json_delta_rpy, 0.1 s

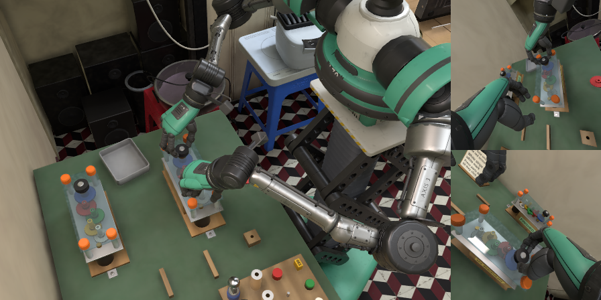R 460 -123 159, 1 1 -100, 98 20 2, 27, tips 15 25 124, 25 68 126, 6 66 125, -10 41 57, -22 41 52. L 471 75 220, -1 0 -100, -50 86 0, 34, tips 15 -22 124, 24 -71 125, 6 -71 125, -10 -41 66, -21 -39 60. Base. Camera 664 627 1085, -26 -58 -77, -91 41 0

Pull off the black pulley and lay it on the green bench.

{"right": {"position": {"x": -0.4, "y": -0.1, "z": 6.4}, "grip": 0.13, "middle": {"middle_x": 0.0, "middle_y": 0.9, "middle_z": 0.5}}}
